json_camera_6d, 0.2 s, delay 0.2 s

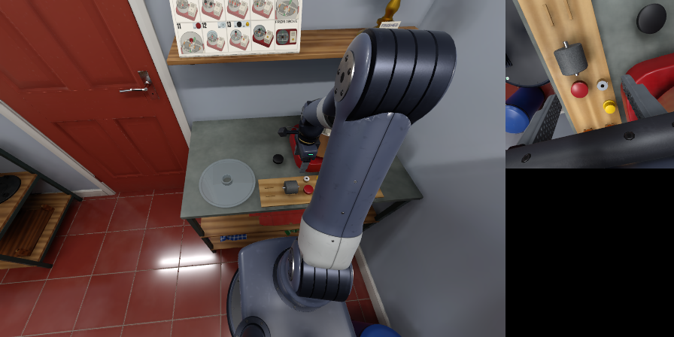R 181 -29 745, 0 58 82, -9 -81 57, 76. Base. Camera 773, 0 -57 -82
{"arm": {"position": [0.181, -0.029, 0.745], "rotation": [-0.996, 0.072, -0.056, -0.091, -0.814, 0.574], "gripper": 0.076}, "base": [0.000, 0.000, 0.000]}

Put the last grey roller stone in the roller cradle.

{"arm": {"position": [0.165, 0.034, 0.778], "rotation": [-0.996, 0.071, -0.057, -0.091, -0.812, 0.576], "gripper": 0.076}, "base": [0.000, 0.000, 0.000]}
